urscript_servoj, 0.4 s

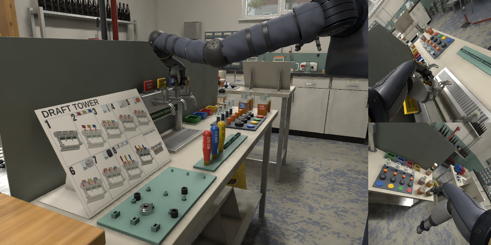R joints 110 94 -88 129 -99 78 -144, 420 -380 1226, 0 0 -100, 100 0 0, 96, tips 15 -12 123, 21 106 124, 4 106 125, -13 107 122, -28 104 102. L joints 65 29 -32 45 79 -93 -74, 658 286 1070, 0 -1 -100, -21 98 -1, 30, tips 16 -21 124, 24 -65 125, 6 -66 125, -10 -41 57, -22 -41 51. Torso joints 823. Base. Camera -281 1060 1233, 73 -63 -26, -65 -76 0
servoj([1.9155, 1.6350, -1.5352, 2.2448, -1.7232, 1.3531, -2.5147]) # right
rq_move(0) # right
set_thumb([0.015, -0.012, 0.123]) # right
set_index([0.021, 0.106, 0.124]) # right
set_middle([0.004, 0.106, 0.125]) # right
set_ring([-0.013, 0.107, 0.122]) # right
set_little([-0.028, 0.104, 0.102]) # right
servoj([1.1409, 0.5051, -0.5665, 0.7799, 1.3756, -1.6192, -1.2871]) # left
rq_move(176) # left
set_thumb([0.016, -0.021, 0.124]) # left
set_index([0.024, -0.065, 0.125]) # left
set_middle([0.006, -0.066, 0.125]) # left
set_ring([-0.010, -0.041, 0.057]) # left
set_little([-0.022, -0.041, 0.051]) # left
set_torso([0.823])
set_base([0.000, 0.000, 0.0000])

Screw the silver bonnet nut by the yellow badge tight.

servoj([1.9148, 1.6352, -1.5360, 2.2432, -1.7232, 1.3517, -2.5162]) # right
servoj([0.9014, 0.6438, -0.5135, 1.2949, 1.1059, -1.3260, -0.3816]) # left
rq_move(153) # left
set_thumb([0.015, -0.019, 0.124]) # left
set_index([0.024, -0.073, 0.125]) # left
set_middle([0.006, -0.073, 0.125]) # left
set_ring([-0.009, -0.041, 0.063]) # left
set_little([-0.021, -0.039, 0.058]) # left
set_base([0.000, 0.000, -0.0001])
